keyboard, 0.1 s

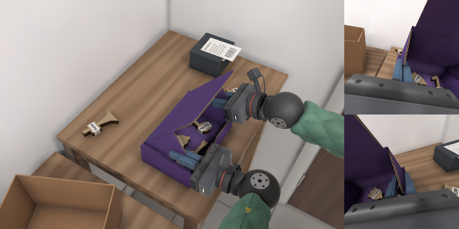R 112 663 627, -77 35 53, 57 1 82, 18. L 14 662 442, -84 13 53, 53 -1 85, 2. Base. Camera 764, 1 76 65, 100 -1 0

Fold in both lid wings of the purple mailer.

R> d2 s2 z2 L> x2
